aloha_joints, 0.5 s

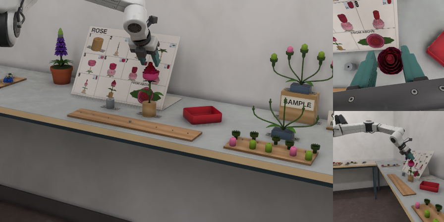R joints -9 104 111 80 -67 -54 106, 949 -292 967, 64 -13 -76, -19 -98 0, 43. Torso joints 384. Camera -987 -633 1424, 94 13 -31, 15 -99 3
[-0.152, 1.824, 1.936, 1.401, -1.175, -0.947, 1.847, 0.46, 0.384]

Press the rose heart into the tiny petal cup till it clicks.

[-0.251, 1.909, 1.825, 1.688, -1.148, -1.091, 1.702, 0.64, 0.385]
